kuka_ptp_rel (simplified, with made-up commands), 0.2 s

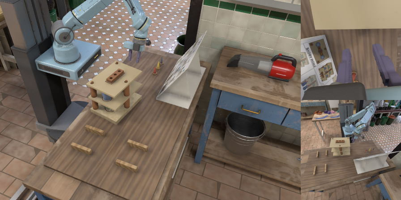R joints -45 54 -79 101 20 71 29, 561 -69 233, 0 -34 -94, -100 0 0, 34. Torso joints 513. Base. Camera 1020 -1167 1049, -23 70 -68, 93 35 4

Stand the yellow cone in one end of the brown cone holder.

PTP_REL {A1 -2.61, A2 0.70, A3 2.24, A4 -1.00, A5 1.99, A6 1.33, A7 0.40}
